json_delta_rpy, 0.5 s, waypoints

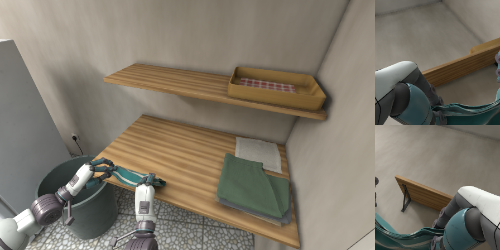R 641 -100 889, 87 32 -38, 38 8 92, 1, tips 22 45 154, 30 65 155, 6 66 155. L 643 85 889, 85 -36 -38, -37 10 -92, 0, tips 23 -44 154, 32 -63 155, 6 -64 154. Base. Camera 246 -394 1504, 78 26 -57, 33 -94 2

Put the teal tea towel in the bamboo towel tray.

{"right": {"position": {"x": 28.3, "y": -14.8, "z": 143.2}, "rotation": {"roll": -1.0, "pitch": 11.2, "yaw": -0.8}, "grip": 0.00, "thumb": {"thumb_x": 1.9, "thumb_y": 28.4, "thumb_z": -10.7}, "index": {"index_x": -1.5, "index_y": -18.3, "index_z": -7.9}, "middle": {"middle_x": 0.7, "middle_y": -9.2, "middle_z": -4.7}}, "left": {"position": {"x": 20.8, "y": -13.7, "z": 142.9}, "rotation": {"roll": 0.1, "pitch": 11.0, "yaw": 2.3}, "thumb": {"thumb_x": 1.6, "thumb_y": -29.6, "thumb_z": -11.4}, "index": {"index_x": -3.1, "index_y": 18.7, "index_z": -7.8}, "middle": {"middle_x": 0.7, "middle_y": 7.5, "middle_z": -3.9}}, "base": {"forward": -0.1, "left": 0.0, "turn_left": 0.0}}
